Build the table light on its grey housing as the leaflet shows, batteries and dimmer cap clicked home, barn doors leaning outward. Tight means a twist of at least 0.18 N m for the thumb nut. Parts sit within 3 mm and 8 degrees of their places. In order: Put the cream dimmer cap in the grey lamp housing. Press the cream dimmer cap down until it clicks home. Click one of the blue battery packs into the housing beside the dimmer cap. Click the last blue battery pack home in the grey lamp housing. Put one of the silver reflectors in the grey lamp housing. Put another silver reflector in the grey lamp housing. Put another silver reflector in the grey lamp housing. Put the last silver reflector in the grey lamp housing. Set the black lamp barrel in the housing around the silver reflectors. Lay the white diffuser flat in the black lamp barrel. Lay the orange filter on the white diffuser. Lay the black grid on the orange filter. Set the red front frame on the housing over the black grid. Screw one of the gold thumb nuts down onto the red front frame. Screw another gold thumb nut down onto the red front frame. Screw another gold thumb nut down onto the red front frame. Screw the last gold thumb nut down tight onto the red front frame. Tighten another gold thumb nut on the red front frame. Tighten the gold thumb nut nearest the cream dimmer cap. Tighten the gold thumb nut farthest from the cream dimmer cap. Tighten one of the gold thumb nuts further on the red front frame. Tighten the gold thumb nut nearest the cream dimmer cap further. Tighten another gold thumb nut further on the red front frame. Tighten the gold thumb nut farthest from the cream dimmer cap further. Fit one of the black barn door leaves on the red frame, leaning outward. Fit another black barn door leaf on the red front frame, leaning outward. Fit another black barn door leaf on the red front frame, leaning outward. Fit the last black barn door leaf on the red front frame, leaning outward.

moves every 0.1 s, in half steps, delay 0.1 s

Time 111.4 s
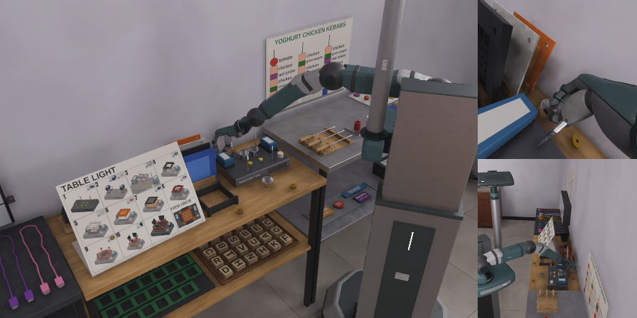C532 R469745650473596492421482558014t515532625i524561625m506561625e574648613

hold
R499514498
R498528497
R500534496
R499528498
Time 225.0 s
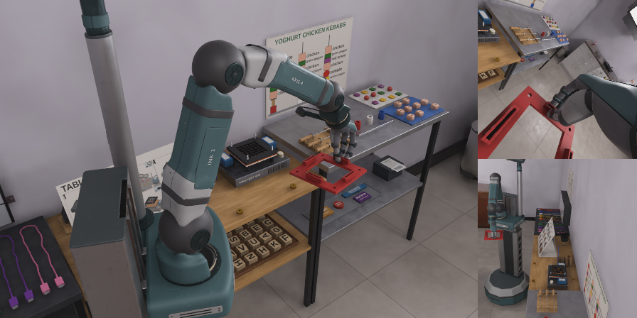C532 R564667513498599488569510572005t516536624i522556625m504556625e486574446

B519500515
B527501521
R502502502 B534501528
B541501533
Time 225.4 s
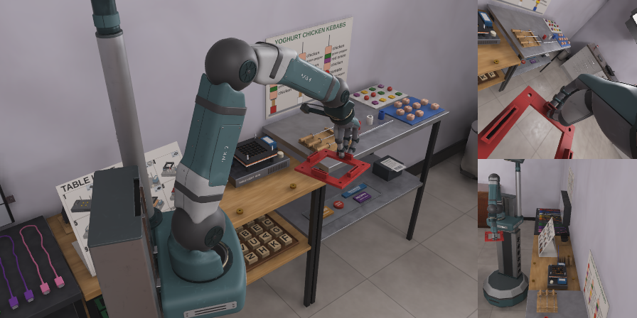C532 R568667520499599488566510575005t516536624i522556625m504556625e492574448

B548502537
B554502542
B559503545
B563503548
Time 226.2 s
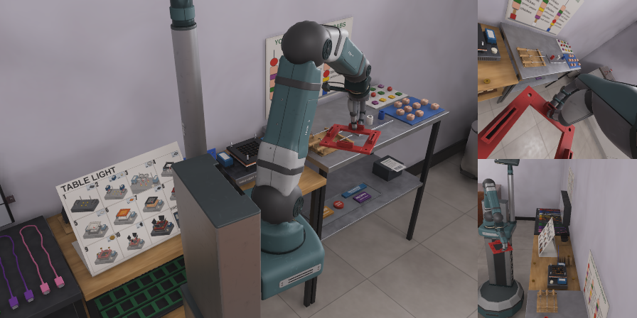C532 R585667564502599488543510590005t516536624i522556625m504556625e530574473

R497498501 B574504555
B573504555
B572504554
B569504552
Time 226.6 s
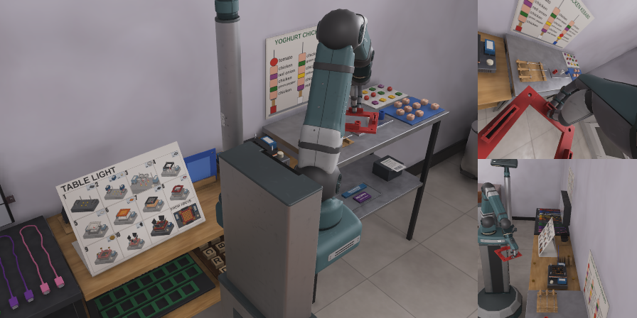C532 R591667592504599488528510595005t516536624i522556625m504556625e551574494

B565504549
B561503546
B557503541
B552502538
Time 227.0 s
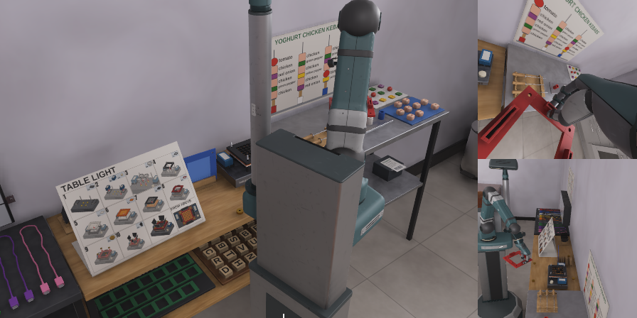C532 R591667618506599489514510598005t516536624i522556625m504556625e566574515

B545502533
B537502528
R498498496 B530501523
R500498497 B523501516
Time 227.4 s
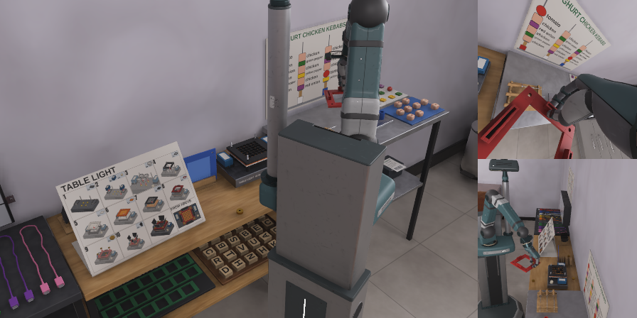C532 R589668637507599490503510599005t516536624i522556625m504556625e576574534

R503498497 B515501510
B507501506
hold
R499498499
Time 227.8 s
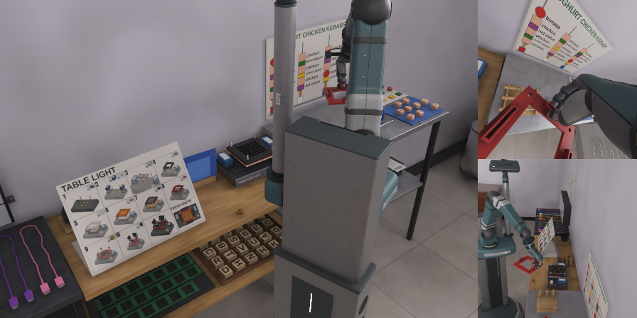C532 R590667640507599490502510599005t516536624i522556625m504556625e578574538

hold
R501500501
hold
hold
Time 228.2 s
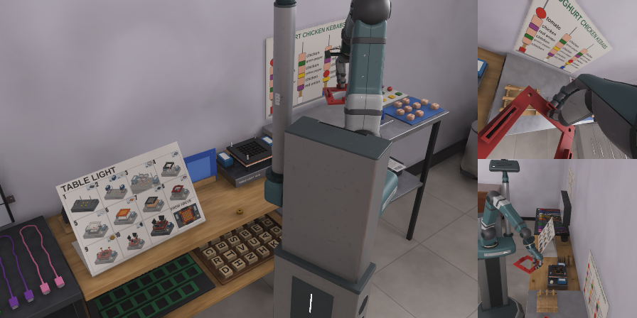C532 R589667640507599490502510599005t516536624i522556625m504556625e578574538

hold
hold
R486506506500498500500 B500500500
R469516512500494500500
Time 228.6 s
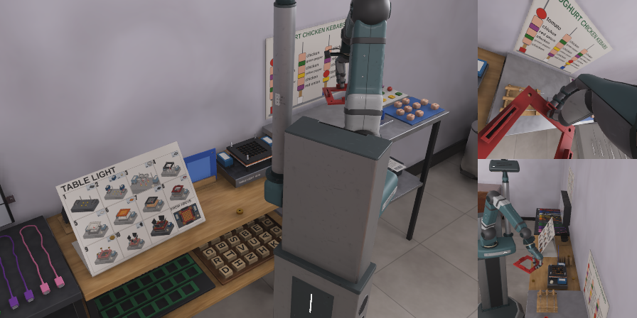C532 R588668640507599490501510599005t516536624i522556625m504556625e578574538

R440530523501488501500
R415542532501484501500
R395550535501480501500
R386554533501480501500
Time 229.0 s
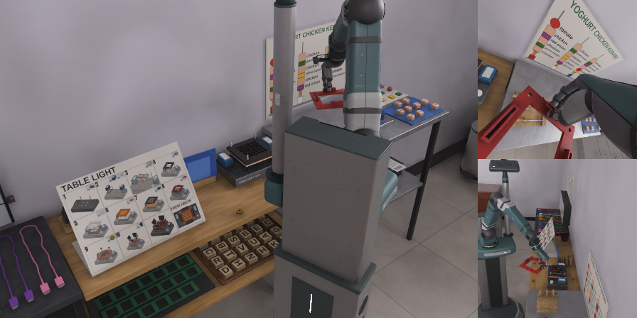C532 R575675645508599491492509599005t516536624i522556625m504556625e576576543

R381554527503480503500
R379552523503480503500
R377552516503480503500t506528487i498483492m500495498
R376552512503480503500
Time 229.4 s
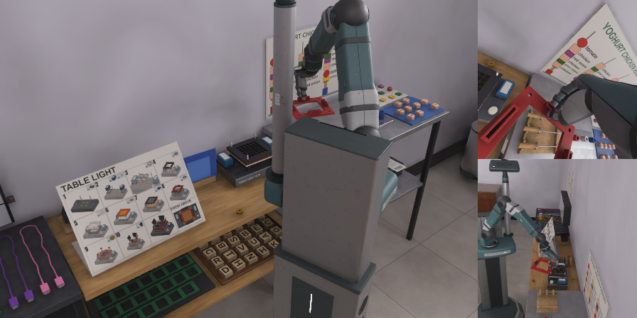C532 R551686651507600494477508597005t516536624i522556625m504556625e569581554

R374552505502480504500
R374552499502480504500
R374550494502480504500
R375550489502480504500
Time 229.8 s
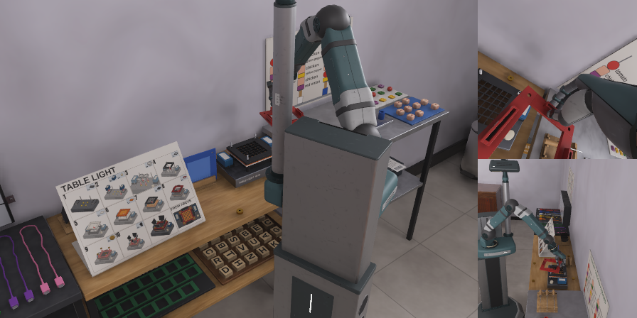C532 R526697653506600496463506593005t516536624i523555625m504557625e559588562

R378550484502482504500
R381552481502482504500
R398556480500484503500
R422558484500488503500
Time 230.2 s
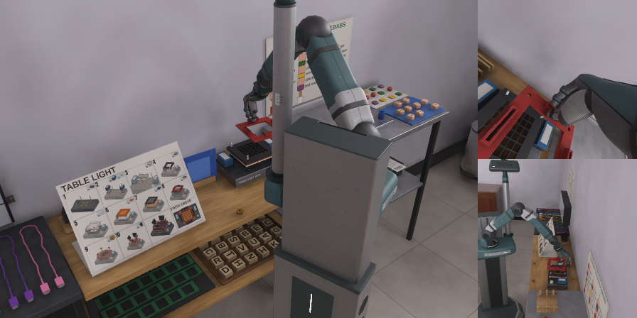C532 R501708650505600498451504587005t516536624i523555625m504557625e548596567

R454550490
R479534494501496501500
R493518496
hold
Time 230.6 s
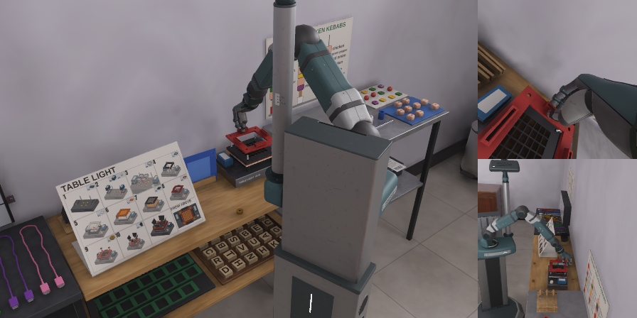C532 R493718648504600499447503585005t516536624i523555625m504557625e541604570

R501502499
R501500499
hold
hold
hold
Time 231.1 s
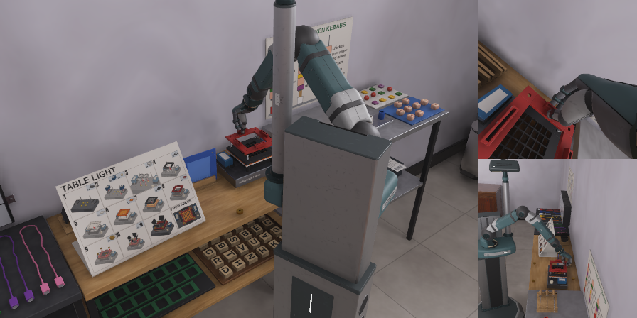C532 R493718648504600499447503585005t516536624i523555625m504557625e541604570

R503508503497500497500
R504518504496500496500
R503516503
R501506501499500499500
hold
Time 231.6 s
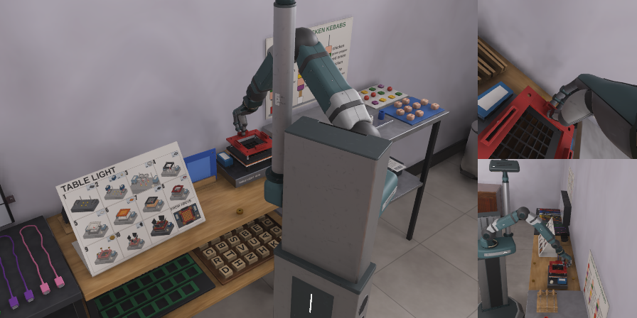C532 R493721648506600497447506585005t516536624i523555625m504557625e540606572

hold
hold
R500508500501498499500
R501514499
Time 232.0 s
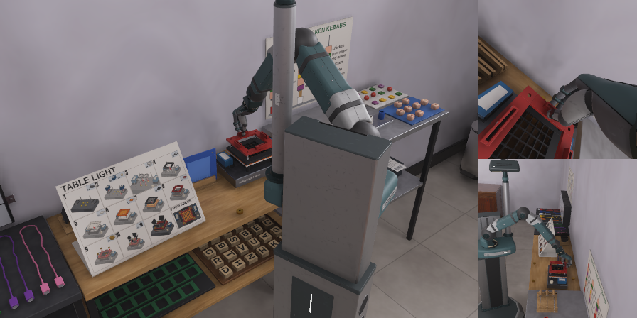C532 R493721648506600497447506585005t516536624i523555625m504557625e540606572

R501518499
R500516500
R500510500
R500504500
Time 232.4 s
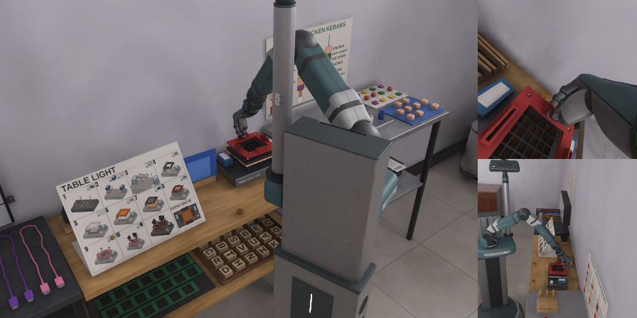C532 R493725648506600497446506584005t516536624i523555625m504557625e539608573

hold
hold
hold
R501506499
R501512499
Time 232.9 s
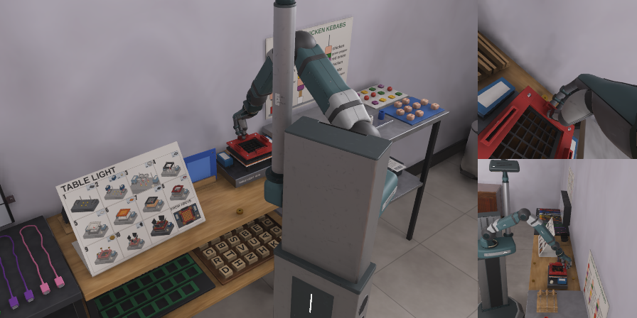C532 R493725648506600497447506584005t516536624i523555625m504557625e539609573

R500516500i497482492m501494497
R500516500501498499500
Ri494481491
R498506496i491480489m500495498
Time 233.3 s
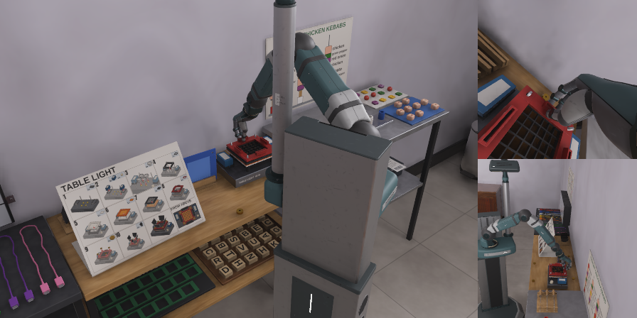C532 R494728649506600498446505584005t519535624i529554624m505556625e539610574

hold
Ri495482491
Ri499484493
Ri500485494
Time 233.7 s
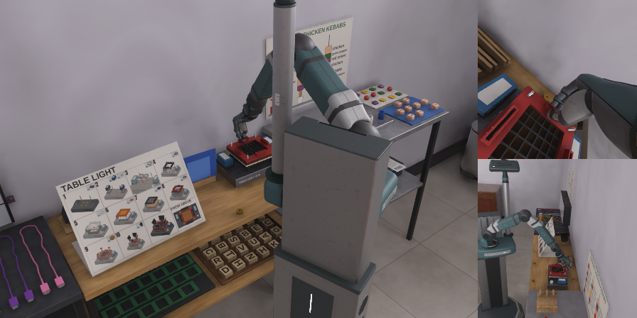C532 R493729648507600498446505584005t516536624i520555624m505556625e539611574

Rt503515495i500492497m500497499
Rt499500500i498499499m500499500
Rt499498500i499501500m500502500
Rt500496500i499504500m500504500
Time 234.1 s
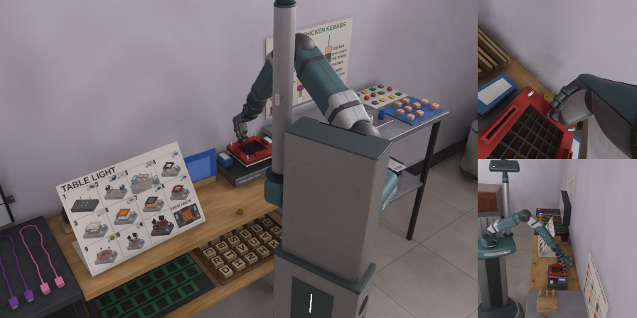C532 R493729648507600498446505584006t516535624i521556625m505557625e539611574

Rt500494499i499508500m500508499
Rt500494500i500509500m500508500
Rt500497500i501505500m499505500
R500500500i501502501
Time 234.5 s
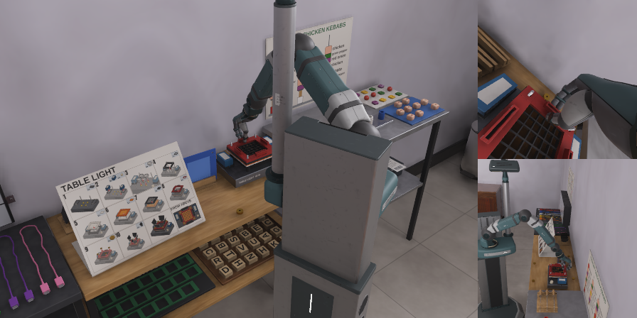C532 R493729648507600498446506584021t515528624i520565625m505565625e539611574

R500494500
R500480500
R500466500
R501458499
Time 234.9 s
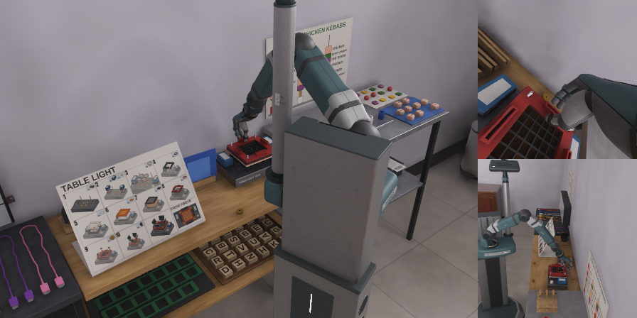C532 R493726648507600498446506584022t515528624i521566626m504566625e539608573

R501464499
R500478500
hold
hold
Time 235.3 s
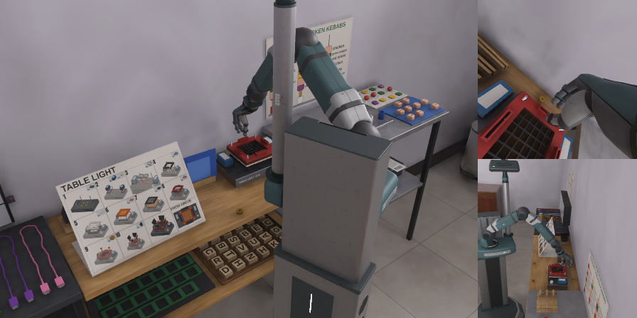C532 R493720648507600498446505584022t515528624i521566626m504566625e540606572

R500498500
hold
hold
hold
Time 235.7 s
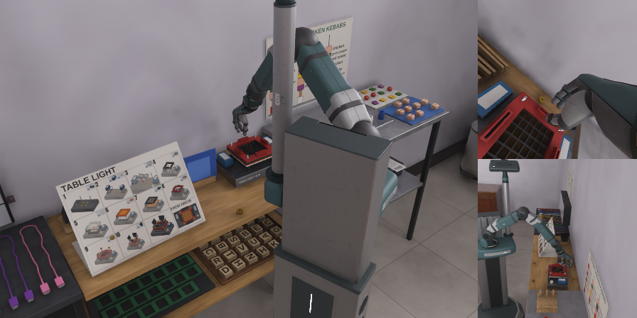C532 R493720648507600498446505584022t515528624i521566626m504566625e540605571

hold
hold
R500500500
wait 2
Rt500499500i500502500m500499500
Rt499491502i499512502m500493496
Rt499477503i497526502m501482478
Rt500466500i495533499m502480462
Rt501470497i496527496m502487462
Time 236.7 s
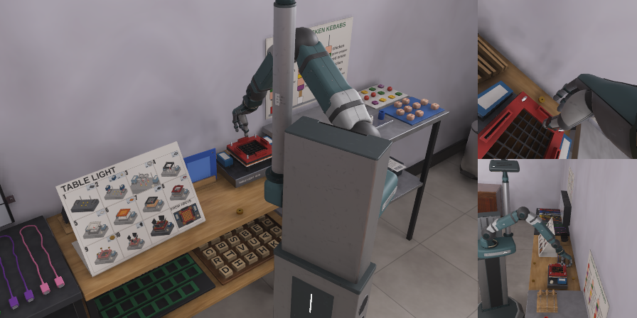C532 R493720648507600498446505584048t514506627i518591628m505547602e540606571

Rm501496476
Rm500499490
Rt500497499m500500495
Rm500501496
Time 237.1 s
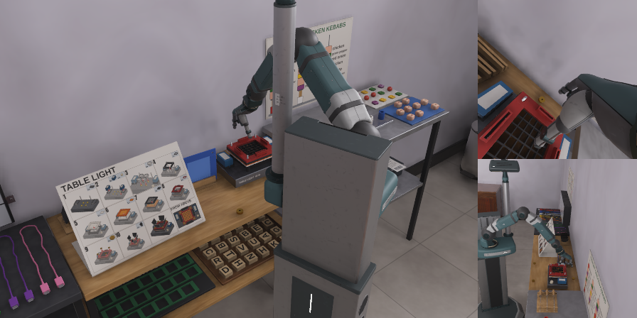C532 R493720648507600498446505584070t515489623i516604624m506543578e540606571

R497500500t500510501i499493501
R483498495501498501500t500516501i499487501m500500498
R464496488501496501500t500515501
R432494479500490503500t500512500i500493499
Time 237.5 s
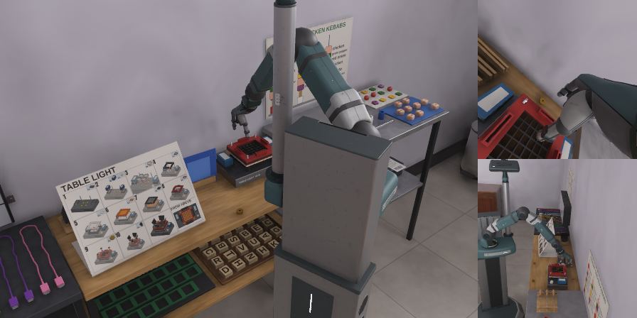C532 R490720648506600498444505583050t515502624i515591626m506544574e539606571

R402492470502486504500t500513500i500492499
R386494461502484504500t500513500i500490500
R381498454502482504500t500511500i500489500
R381514451500482503500t500498500
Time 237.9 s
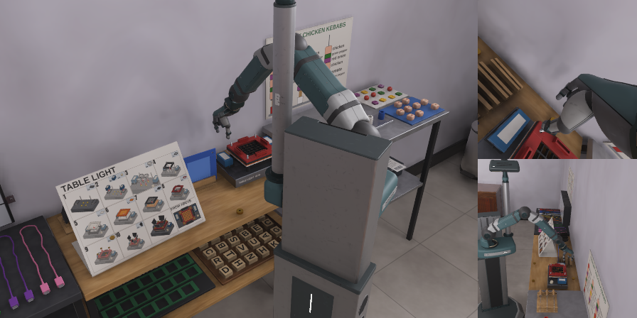C532 R471719642504600499437503577032t515515625i515582626m506543574e532608568

R384530448499484501500t500505499i501493499m500500499
R388544447497484500500t500502500i500495500m501500500
R389552442497484500500m500500501
R394554438497484500500t500503500i500496500m500500501
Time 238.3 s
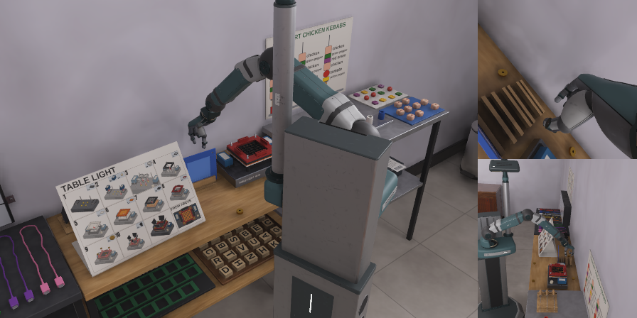C532 R447726631504600498427504569024t515519624i515574625m506543574e521617565

R395554436497484500500t501516497i502484497m500500497
R398552439499484501500t500506499i500494499m500500499
R399550446502486504500t499497501i499504501m500500501
R410548459504488507500
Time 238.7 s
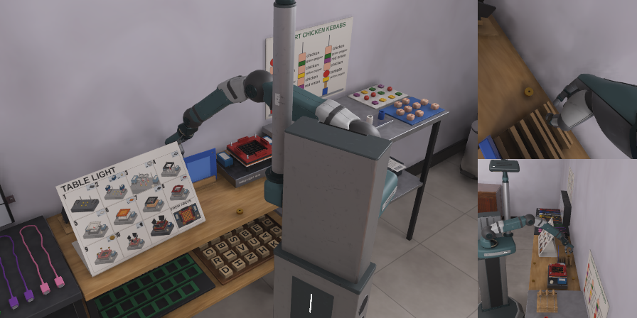C532 R423738617504600497419505559013t515526624i516567625m506543573e507638560

R426548474506492508500
R453540486504496507500t500498500i500502500
R477530495503498506500
R492514500
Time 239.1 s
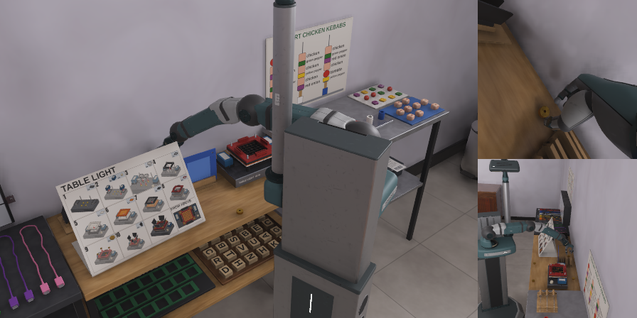C532 R412746614500600500417501555021t515521625i515572626m506543575e504652558

R497506500
hold
hold
hold
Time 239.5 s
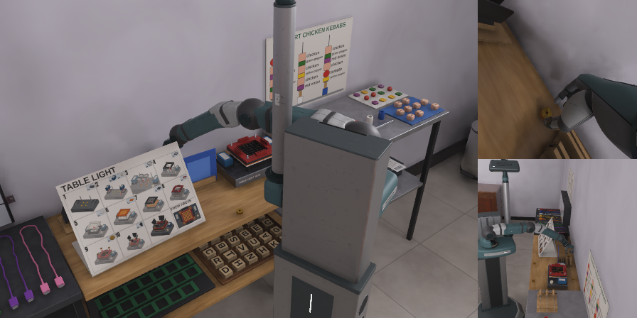C532 R411748614499600500417499555022t515521625i515573626m506543575e503655558

R501514499
R501528496
R501534496
R501528499
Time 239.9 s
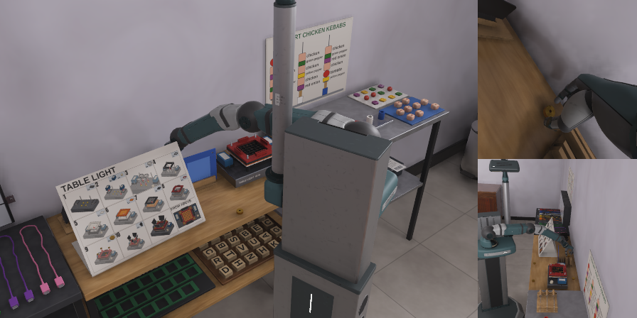C532 R411751613499600500417499555022t515521625i515573626m506543575e503657557

R501516499
hold
R500500500
hold
hold
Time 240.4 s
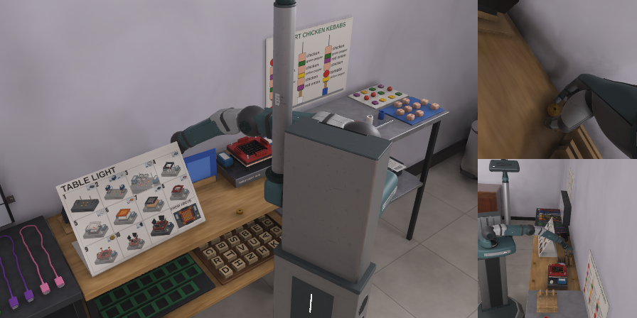C532 R411754613499600500417499555022t515521625i515573626m506543575e503661557

Rt501506500i500494500
hold
Rt500506500i500494500
Rt500505500i500494500
Rt500505500i500494500
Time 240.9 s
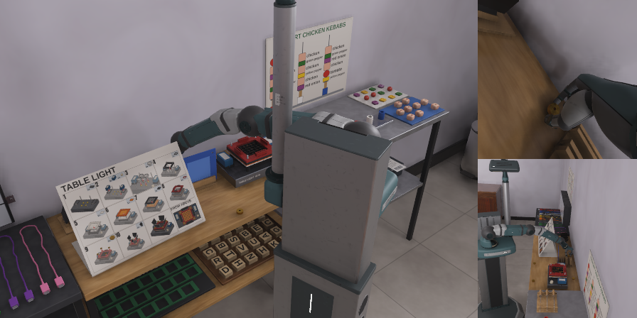C532 R411754613499600500417499555013t515526625i515567626m506543575e503661557

Rt500505500i500494500
Rt500502499i500496499
Rt500507498i501492497m500500498
Rt501512496i502487495m500500497
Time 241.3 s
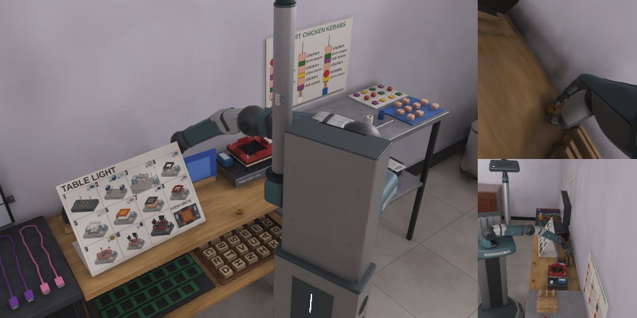C532 R411754613499600500417499555010t515528625i515564626m506543574e503661557

Rt501514496i502487496m500500497
Rt501515496m500500497
Rt501514496m500500497
R500498500m500500497
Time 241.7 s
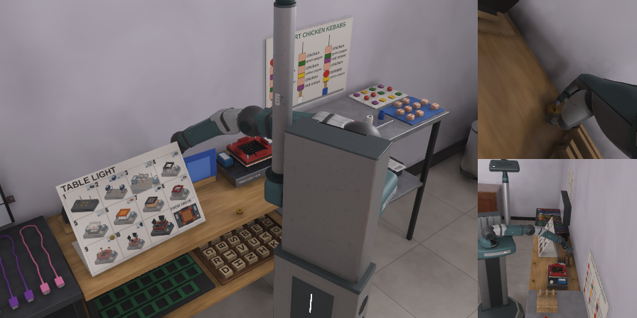C532 R412754613499600500417499555009t515529624i515562625m506544571e503661557

R500492500m500500497
R501484501
R513466504500500497500i502487496m500500497
R529450508497502494500
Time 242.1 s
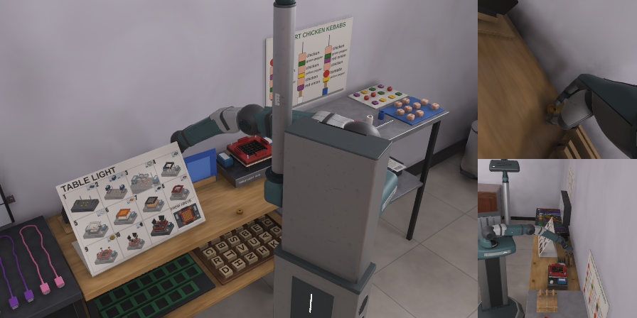C532 R412752613499600500417499555009t515529624i515563625m507544567e503656558

R547438514496506493500m500500497
R566434521496510493500
R580434532496512496500
R587438541497514497500m500501498
